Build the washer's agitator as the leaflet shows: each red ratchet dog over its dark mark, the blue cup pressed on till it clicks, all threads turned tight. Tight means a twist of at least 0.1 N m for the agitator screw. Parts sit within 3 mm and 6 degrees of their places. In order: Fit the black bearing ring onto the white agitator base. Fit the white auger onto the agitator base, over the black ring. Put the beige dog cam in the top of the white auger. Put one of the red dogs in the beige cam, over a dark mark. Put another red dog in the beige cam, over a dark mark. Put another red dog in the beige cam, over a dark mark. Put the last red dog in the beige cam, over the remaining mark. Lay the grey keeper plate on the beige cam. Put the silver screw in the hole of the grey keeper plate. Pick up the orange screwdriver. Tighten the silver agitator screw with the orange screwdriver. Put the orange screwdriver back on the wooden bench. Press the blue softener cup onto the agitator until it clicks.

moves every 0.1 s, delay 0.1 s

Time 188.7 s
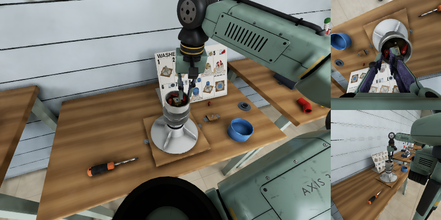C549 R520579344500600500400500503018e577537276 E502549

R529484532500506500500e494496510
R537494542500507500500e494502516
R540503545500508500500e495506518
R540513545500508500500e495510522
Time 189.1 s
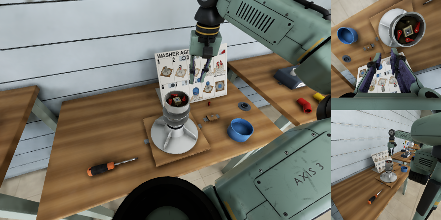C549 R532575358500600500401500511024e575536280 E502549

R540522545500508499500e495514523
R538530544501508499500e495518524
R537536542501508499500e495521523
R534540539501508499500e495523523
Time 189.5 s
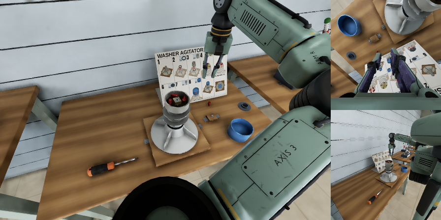C549 R551586378499600499403500524024e572544293 E502549

R532544536501508499500e494524523
R528546532501508499500e494525521
R525549529501508499500e493527520
R520550524501507499500e494527517
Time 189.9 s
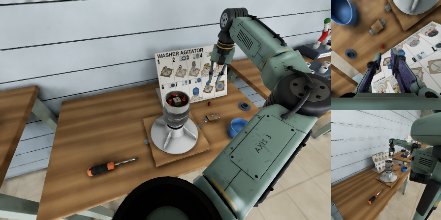C549 R563605392499600499407500536024e569555303 E502549

R516551518501506499500e496527513
R511547513501505500500e497524510
R507541509501503500500
R504532505501502499500
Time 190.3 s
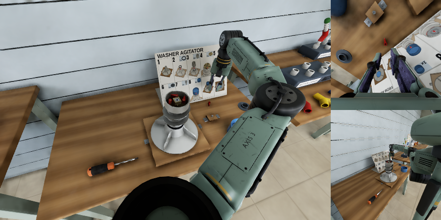C549 R569625398499600499410500543024e567565308 E502549

R502520502
R500510501
R500503500
hold
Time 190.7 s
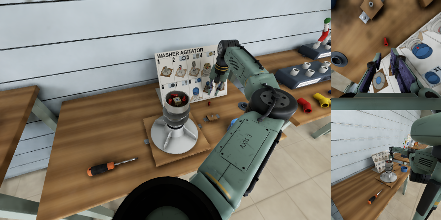C549 R569630399500600500410500543024e567568308 E502549

hold
hold
R499505498
R497510495500501500500
R496518491500502500500
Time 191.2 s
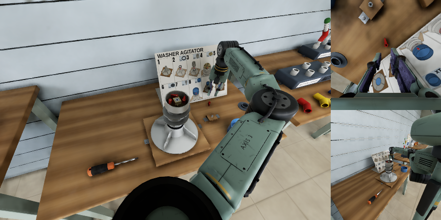C549 R569632398500600500410500543024e568568308 E502549

R496524489500503501500
R497525492e506509494
R499522497500501500500
R500514500
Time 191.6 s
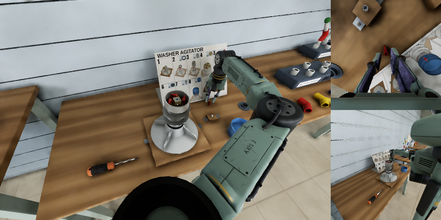C549 R567641395500600500411500546024e571572305 E502549

R499507500
R500502500
hold
R500500500500500500484
R500500500
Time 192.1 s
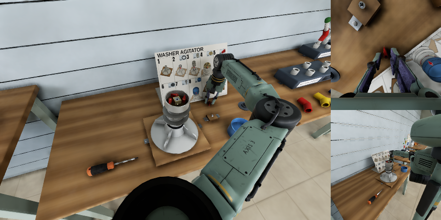C549 R567643395500600500411500546024e571573305 E502549

hold
hold
hold
hold
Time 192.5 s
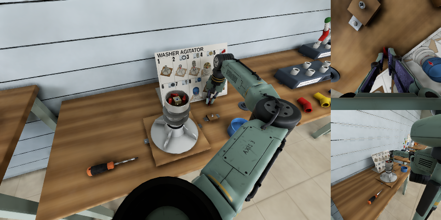C549 R567643395500600500411500546010e571573305 E502549

R500500500500500500497
hold
hold
hold
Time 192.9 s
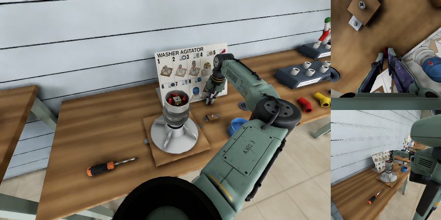C549 R567643395500600500411500546010e571573305 E502549

hold
R500495500
R500489500
R499477499500499500500
R498465498500497500500
R494453493500490500500e503474493
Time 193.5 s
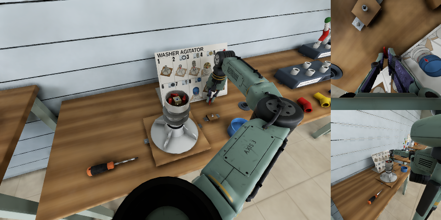C549 R567636394500600500411500545010e571569304 E502549

R489447488500483500500e504468490
R485443484500479500500
R482444481500476500500
R478444477499474500500e504473483
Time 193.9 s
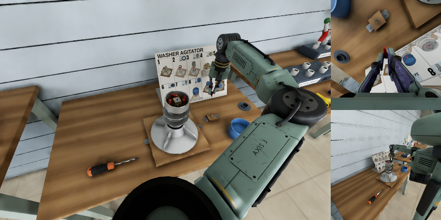C549 R562615389500600501402500522010e573558298 E502549

R475446473499474501500e503472483
R472447469499474501500e503473482
R469450466499474500500e502476483
R466454464499474500500e501479484
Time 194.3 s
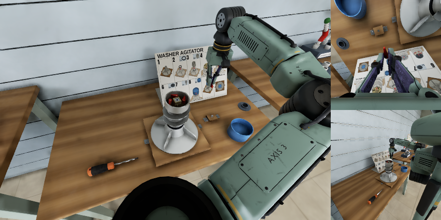C549 R553595379500600501401500489010e575549292 E502549

R464457462499473501500e501482483
R463463460499473501500e502486484
R461469458499473500500e502489486
R459480456499473500500e503493488
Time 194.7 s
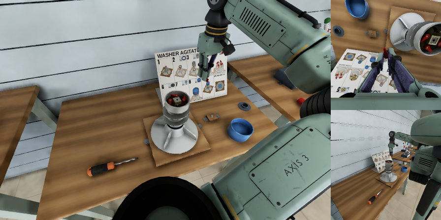C549 R536575361500600501415501448010e576540283 E502549

R458491456499475501500e504499491
R461503458499477501500e505505494
R465513463499480501500e505509498
R473522471498484501500e506512500
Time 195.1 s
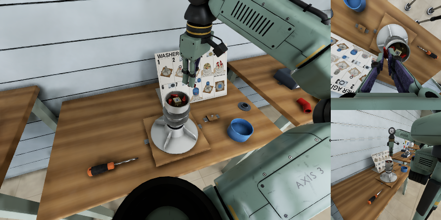C549 R519572343501600501438501421010e577540280 E502549

R483526482499490501500
R491522491499495501500
R497514496
R499506500
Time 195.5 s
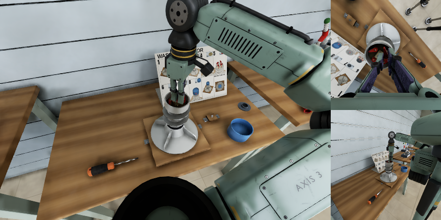C549 R512582336500600500449500414010e579545280 E502549

hold
R500501500
hold
R500500500
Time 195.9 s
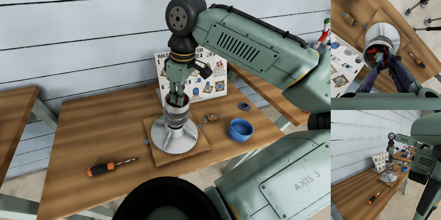C549 R512583336500600500449500414010e580546281 E502549

R500501500500501500500
R500503500500503500500
R500504500
R500505500500502500500
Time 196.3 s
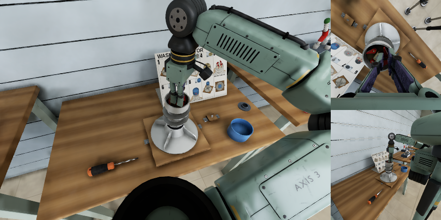C549 R512584336500600500447500415010e580546280 E502549

R500504500
R500503500
hold
hold
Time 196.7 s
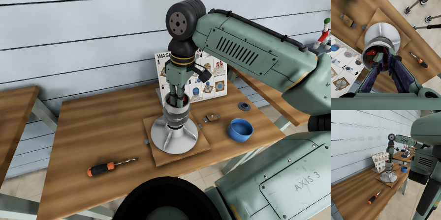C549 R512585336500600500445500416010e580546280 E502549

hold
R500500500500500500508
hold
hold
hold
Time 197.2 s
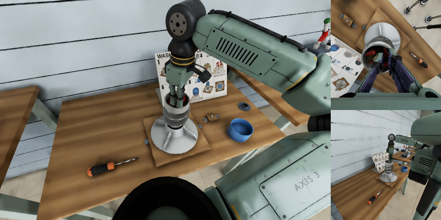C549 R512585336500600500445500416018e580546280 E502549

hold
hold
R500496500
R499489500
R499478500e495488499
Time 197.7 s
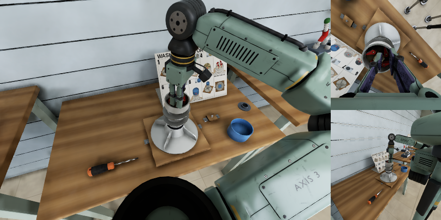C549 R512583336500600500446500416018e579545281 E502549

R500470500e493484499
R501472500e494486499
R500480500e496490500
R500490500
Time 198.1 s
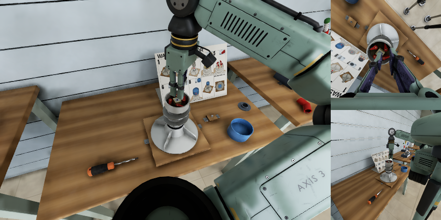C549 R512573336500600500445500416018e577541280 E502549

R500496500
hold
hold
hold
B499497501
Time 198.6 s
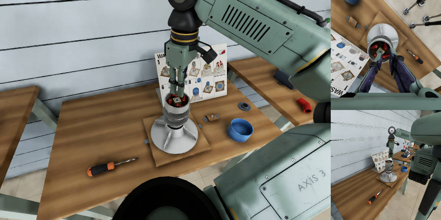C549 R512571336500600500445500416018e577539280 E502549

B498493503
B497488506
B497483509
B496479511
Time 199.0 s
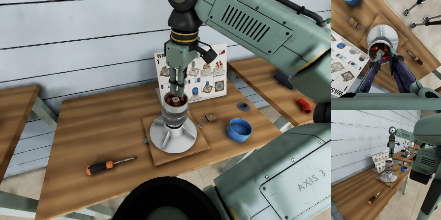C549 R512571336500600500445500416018e577539280 E502549

B494474513
B493470515
B492467517
B492464518
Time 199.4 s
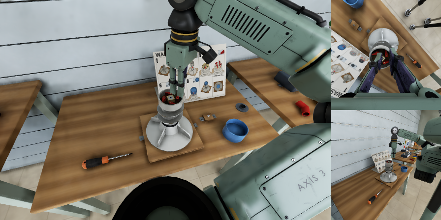C549 R512571336500600500445500416018e576539280 E502549

B492461520
R501500500 B491459521
B491458522
B490456522
